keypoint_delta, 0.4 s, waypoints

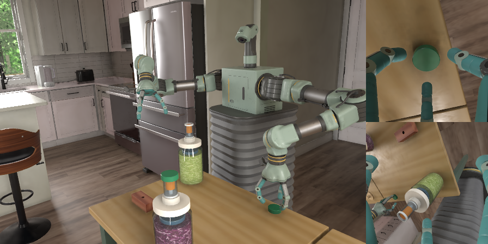R -172 287 1289, 6 89 -45, 32 41 85, 142, tips 0 -80 147, 69 40 147, -69 40 147. L 305 557 941, 0 100 0, 68 0 73, 66, tips 0 41 147, 35 -20 146, -36 -21 147. Base. Camera 597, -1 26 97, 100 5 0

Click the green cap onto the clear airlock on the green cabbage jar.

R500500500t500500500i500500500m499500500 L499521499493499492507499507t500495500i496502500m504503500 B500500500
